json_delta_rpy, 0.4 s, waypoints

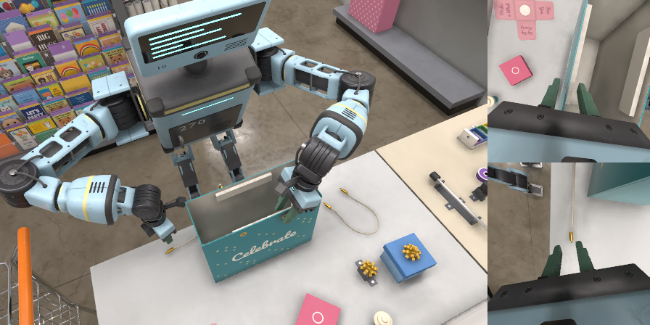R 387 -260 95, 0 -1 -100, 94 34 0, 28. L 555 58 265, 0 -39 -92, -100 0 -1, 34. Base. Camera 918 -173 1043, -57 21 -79, 41 91 -5

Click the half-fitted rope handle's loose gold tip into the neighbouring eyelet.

{"right": {"position": {"x": 5.3, "y": -4.3, "z": -39.6}, "rotation": {"roll": 0.0, "pitch": 0.0, "yaw": -3.0}}, "left": {"position": {"x": 0.0, "y": -0.3, "z": 0.8}, "rotation": {"roll": 0.1, "pitch": 0.3, "yaw": -0.3}}, "base": {"forward": -0.2, "left": -0.3, "turn_left": 0.0}}
